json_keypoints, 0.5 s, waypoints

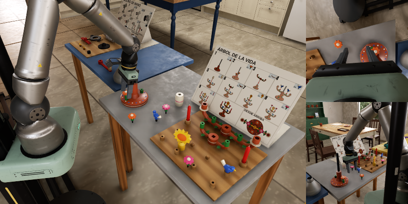R 354 227 916, -16 -7 -98, -36 93 -1, 56. Base. Camera 372 -649 1514, 9 79 -60, 99 -12 -1
{"arm": {"points": [373.3, 235.5, 1033.8, 367.5, 191.6, 915.9, 340.3, 262.6, 915.3]}, "base": [0.0, 0.0, 0.000]}

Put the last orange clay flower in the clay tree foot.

{"arm": {"points": [426.3, 177.1, 992.7, 385.6, 117.0, 889.8, 354.2, 186.3, 889.8]}, "base": [-0.1, 0.1, 0.000]}
